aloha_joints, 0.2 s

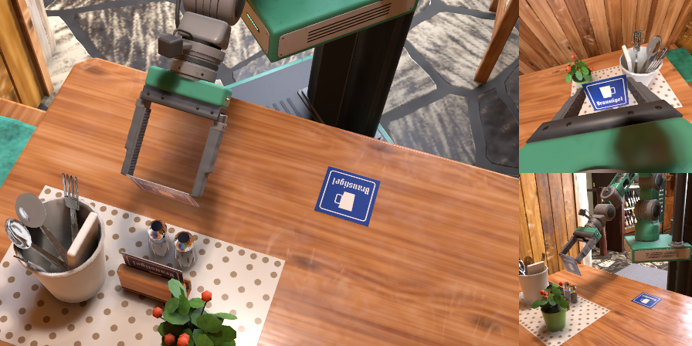R joints -44 -10 37 110 -1 -13 -1, 468 396 185, 58 57 -58, 70 -71 0, 92. Torso joints 496. Camera 613 894 1018, -27 -46 -85, -89 45 4
[-0.763, -0.167, 0.647, 1.925, -0.014, -0.220, -0.011, 0.84, 0.496]

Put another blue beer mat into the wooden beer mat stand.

[-0.789, -0.040, 0.716, 1.818, 0.009, -0.477, 0.011, 0.82, 0.496]
